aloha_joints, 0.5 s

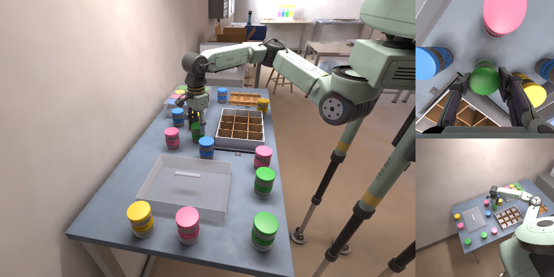R joints 55 105 -86 104 -75 90 3, 714 -12 73, 0 0 -100, 73 -69 0, 54. Torso joints 597. Base. Camera 526 656 506, 18 -80 -58, -98 -21 -1
[0.961, 1.827, -1.503, 1.817, -1.307, 1.568, 0.051, 0.45, 0.597, 0.000, 0.000, 0.000]

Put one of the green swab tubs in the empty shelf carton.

[0.962, 1.923, -1.389, 1.746, -1.191, 1.674, 0.022, 0.44, 0.597, 0.000, 0.000, 0.000]
